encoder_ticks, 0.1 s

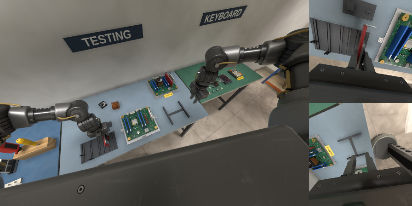R joints 96 50 -115 117 -70 -5 58, 442 -338 268, 0 0 -100, -99 -13 0, 28. L joints 70 40 -110 114 -65 -27 -8, 381 268 123, 0 0 -100, 21 -98 0, 18. Torso joints 931. Base. Camera 119 -14 814, 53 -11 -84, -20 -98 0
3146,2615,744,3380,1246,1992,2709,28,2849,2504,795,3341,1309,1744,1960,18,931,0,0,2048

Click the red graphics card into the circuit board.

3147,2615,744,3381,1246,1993,2710,28,2868,2395,802,3301,1276,1771,2042,0,931,0,0,2048
